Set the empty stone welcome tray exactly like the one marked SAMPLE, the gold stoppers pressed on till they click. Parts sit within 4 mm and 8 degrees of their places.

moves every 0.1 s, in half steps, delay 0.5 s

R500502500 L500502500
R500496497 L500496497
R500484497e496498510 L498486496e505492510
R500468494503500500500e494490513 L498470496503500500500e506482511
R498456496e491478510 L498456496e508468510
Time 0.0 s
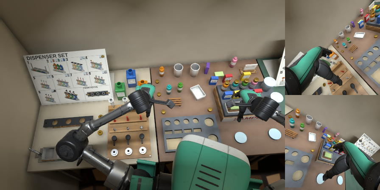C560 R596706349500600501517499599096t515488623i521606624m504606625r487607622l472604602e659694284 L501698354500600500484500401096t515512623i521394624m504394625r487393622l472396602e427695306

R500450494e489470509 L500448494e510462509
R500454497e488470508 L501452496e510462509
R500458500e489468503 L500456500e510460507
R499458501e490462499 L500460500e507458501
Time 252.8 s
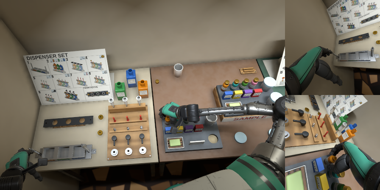C560 R522746354499600500425499566034t515523624i524571625m506573625r490541558l478541552e622675325 L388704291500600501556501417096t515512623i521394624m504394625r487393622l472396602e414676187

R500470503r500501501
R500454506r500501501
R497450521500502500500r500501501
R491454546500506500500r500500501
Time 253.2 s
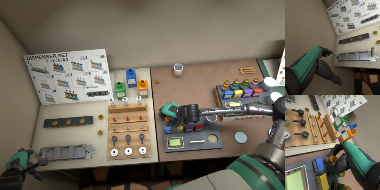C560 R522746354499600500425499566037t515521624i524572625m506573625r490539563l479539558e622675325 L388704291500600501556501417096t515512623i521394624m504394625r487393622l472396602e414676187

R487468574500508500500r500500501e474482520
R483480597501510499500 L500502500
R480496609501512499500
R479506610500514500500
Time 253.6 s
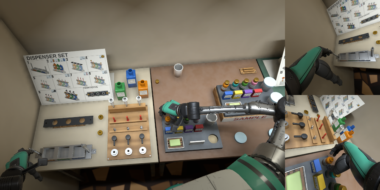C560 R522740355499600501425499566037t515521624i524572625m506573625r490540565l478539559e623674325 L388704291500600501556501417096t515512623i521394624m504394625r487393622l472396602e414676188

R481516612500514500500
R481522612501512501500
R482530610503512500500e431502529
R480534609503512500500
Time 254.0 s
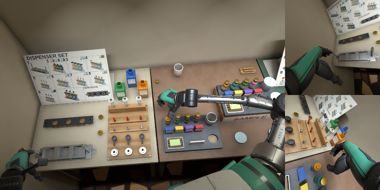C560 R520732368499600501428499570037t515521624i524572625m506573625r490540566l478539559e619671328 L388705291500600501556501417096t515512623i521394624m504394625r487393622l472396602e414676188

R480540606501512499500
R483550600500512500500
R485554589501512501500
R488556570503510500500
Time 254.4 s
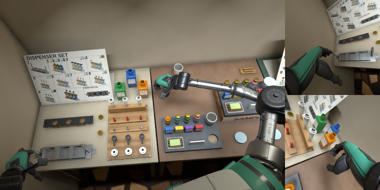C560 R516734391500600500435500576037t515521624i524572625m506573625r490540566l478539559e607671335 L388704291500600501556501417096t515512623i521394624m504394625r487393622l472396602e414676187

R494552543503506500500
R498540520
R502528507
R501516501
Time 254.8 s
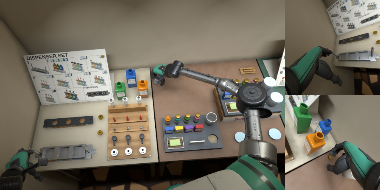C560 R513741412501600500441500581037t515521624i524572625m506573625r490540566l478539559e590675340 L388704291500600501556501417096t515512623i521394624m504394625r487393622l472396602e414676187

R500510500
R499508499
hold
hold
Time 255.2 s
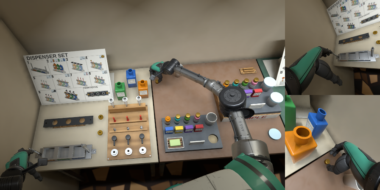C560 R511750422500600500445500583037t515521624i524572625m506573625r490540566l478539559e579681340 L388704291500600501556501417096t515512623i521394624m504394625r487393622l472396602e414676187

hold
R501514499t500503500i500497500m500497500
R503528497t500504500i500498500
R501534499t500502500
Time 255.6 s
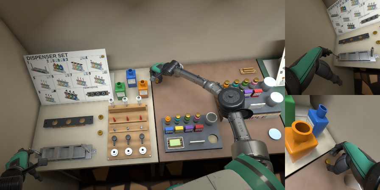C560 R511752422500600501445499583037t515521624i524572625m506573625r490540566l478539559e578682340 L388704291500600501556501417096t515512623i521394624m504394625r487393622l472396602e414676187

R500526500t500503500i500499500m500498500
R500520500t501507499i500496500m500496499r500501498l501500499
R500514500t500502500i500499500m500499500r500501500l501500500
Rt500498500m500501500r500500501
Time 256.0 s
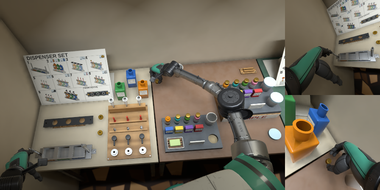C560 R511754422500600501445499583034t515522624i524571625m506571625r490540566l478539559e578683340 L388704291500600501556501417096t515512623i521394624m504394625r487393622l472396602e414676187

Rl500500501
hold
hold
Rt500503500i500497500m500497500
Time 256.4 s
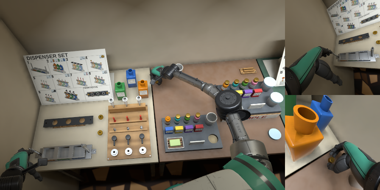C560 R511758422500600501445499583025t516527624i524568625m506568625r490540565l479539559e577686340 L388704291500600501556501417096t515512623i521394624m504394625r487393622l472396602e414676187

Rt500505500i500495500m500495500
Rm500495500
Rt500504500i500495500m500495500
Rt500504500i500495500m500495500
hold
Rt500503499i500499499m500498499r500500499
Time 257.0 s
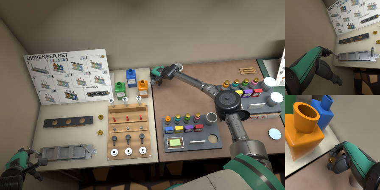C560 R511759422500600501445499583029t515525624i524569625m506569625r490540566l479539560e576686339 L388704291500600501556501417096t515512623i521394624m504394625r487393622l472396602e414676187

Rt500509497i499498498m500496497r500500497l500500498
Rt501515495i499495498m499493496l501500497
Rt501515495m499492496r500500497
Ri499495499m499490497r500500497l501501497
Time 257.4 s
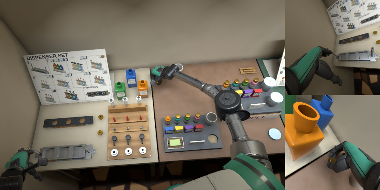C560 R511759422500600501445499583018t515529624i524562625m506563626r490540566l479539560e576686339 L388704291500600501556501417096t515512623i521394624m504394625r487393622l472396602e414676187

Rt500513496r500500497
Rt499507498i500498499m500492497r500500497l500500498
Rr500500497l500500498
R500500500t499508498l500500498
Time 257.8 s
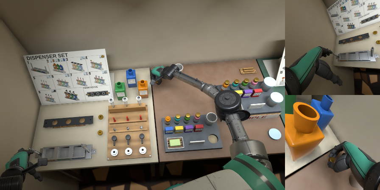C560 R511759422500600501445499583014t516532624i523559624m506563625r490540564l479539558e576686339 L388704291500600501556501417096t515512623i521394624m504394625r487393622l472396602e414676187

R501492499m500493498r500501497l500501498e507484504
R501478496e516474506
R505460480
R508448459497500497500t498509497i499499500m500493497r499501499l500501499
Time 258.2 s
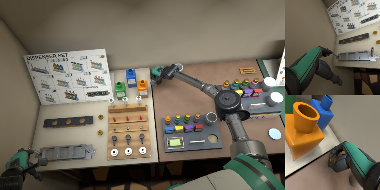C560 R511759422500600501445499583013t516532623i523558624m506563626r490540561l479540555e576686339 L388704291500600501556501417096t515512623i521394624m504394625r487393622l472396602e414676187

R513440431494500497500t498510497
R515440411493500496500t499511496i499498499m500492496l500501499
R517442400493500496500t499513496i500496499m500491496r500501499
R517448397491500495500m500490496e570462482
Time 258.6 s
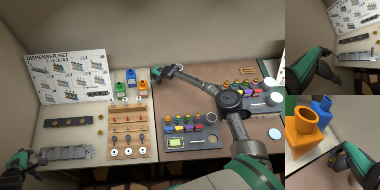C560 R511757421500600501445499583014t516532624i524558624m506563626r490541558l479540552e577684340 L388704291500600501556501417096t515512623i521394624m504394625r487393622l472396602e414676187

R518454393491500495500r500502499e564466480
R517458391491500495500i499497499
R518464390493498493500
R518468390493498493500
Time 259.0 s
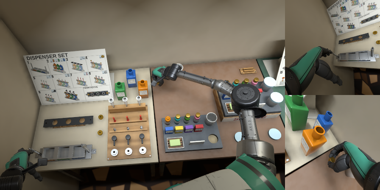C560 R513746409502600499445502583013t515532624i523558624m506563626r490542557l478541552e591675340 L388704291500600501556501417096t515512623i521394624m504394625r487393622l472396602e414676188

R519474388490500493500
R518484393490500493500
R515498409491500495500
R510510429
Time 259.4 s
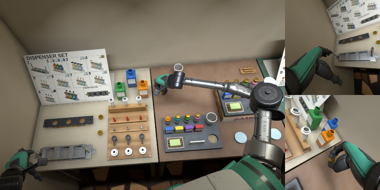C560 R517736388504600494445507583013t515532623i523557624m506563625r490543556l478542551e604669336 L388704291500600501556501417096t515512623i521394624m504394625r487393622l472396602e414676187

R506522457494500497500
R505524480t499511497i500498499m500491496e500496500
R501520496t499508498i500499500m500493497
R499512499
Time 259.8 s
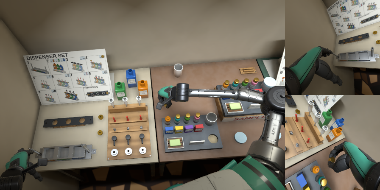C560 R520731366508599490445513583013t515532623i523557624m506563625r490543556l478542551e613669332 L388704291500600501556501417096t515512623i521394624m504394625r487393622l472396602e414676187

hold
R501504499
hold
hold
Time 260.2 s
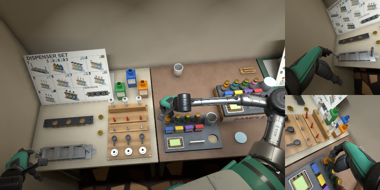C560 R522733355509599487446516582013t515532624i523557624m506563625r490543556l478542551e615669331 L388704291500600501556501417096t515512623i521394624m504394625r487393622l472396602e414676187

hold
R499504501
R497504500497500506500
R496506499495502512500
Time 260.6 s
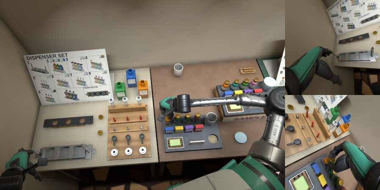C560 R522735355509599486446517582014t515531624i523558624m506563625r490543556l478542551e614669331 L388704291500600501556501417096t515512623i521394624m504394625r487393622l472396602e414676187

R499508499495502512500
R500510500
R500512500
R500512500
hold
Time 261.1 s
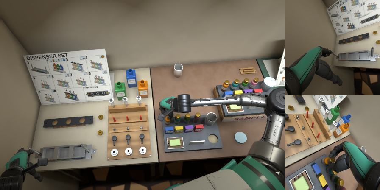C560 R521735355507599485445516582014t515531624i523558624m506563625r490543556l478542551e615669331 L388704291500600501556501417096t515512623i521394624m504394625r487393622l472396602e414676187

R503504497
R503504494
R503504494
R503504497504500501500
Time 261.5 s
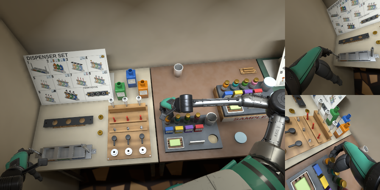C560 R521737355503599484445515582014t515531624i523558624m506563625r490543556l478542551e616670330 L388704291500600501556501417096t515512623i521394624m504394625r487393622l472396602e414676187

R503504497507500504500
R503506497512500508500
R501506499515500511500
R501506499513500509500
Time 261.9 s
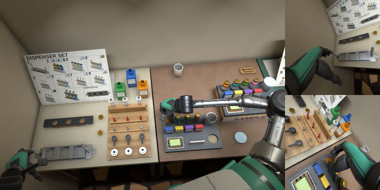C560 R521737354503599484445515582014t515531624i523558624m506563625r490543556l478542551e617670329 L388704291500600501556501417096t515512623i521394624m504394625r487393622l472396602e414676187

R500506497512500508500
R500504497509500505500
R501504499506500505500
hold
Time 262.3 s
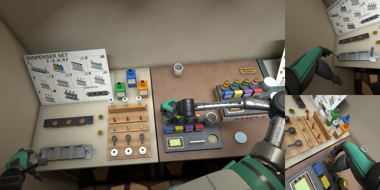C560 R522738354500599489445509583014t515531624i523558624m506563625r490543556l478542551e618671328 L388704291500600501556501417096t515512623i521394624m504394625r487393622l472396602e414676187

R500504500501500501500
hold
hold
hold
